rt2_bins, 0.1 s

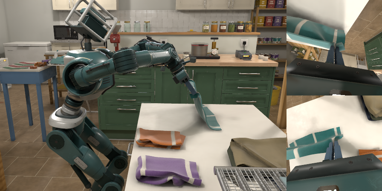R 572 -175 980, 58 -4 -81, -5 -100 1, 4. L 573 110 980, 58 2 -81, -3 100 0, 4. Base. Camera 393 -1391 1312, -5 96 -28, 100 5 0

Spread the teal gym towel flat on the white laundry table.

0 121 128 123 129 129 128 255 121 128 123 128 128 128 250 128 128 128
